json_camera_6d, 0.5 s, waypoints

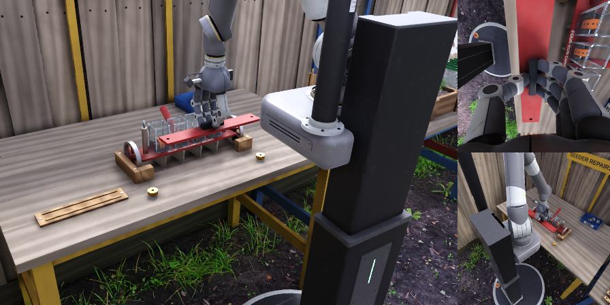R -51 -101 1289, -6 88 47, -58 -42 70, 9, tips 0 -19 174, 30 14 177, 0 14 177, -30 14 177. Base. Camera 719, 4 -88 -47
{"arm": {"position": [-0.051, -0.101, 1.289], "rotation": [-0.811, 0.235, -0.536, -0.582, -0.415, 0.699], "gripper": 0.009, "thumb": [0.000, -0.019, 0.174], "index": [0.030, 0.014, 0.177], "middle": [0.000, 0.014, 0.177], "ring": [-0.030, 0.014, 0.177]}, "base": [0.000, 0.000, 0.000]}

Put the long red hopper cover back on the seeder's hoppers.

{"arm": {"position": [-0.116, -0.174, 1.346], "rotation": [-0.811, 0.243, -0.533, -0.584, -0.409, 0.701], "gripper": 0.000, "thumb": [0.000, 0.011, 0.158], "index": [0.030, -0.003, 0.170], "middle": [0.000, -0.003, 0.171], "ring": [-0.030, -0.001, 0.170]}, "base": [0.000, 0.000, 0.000]}
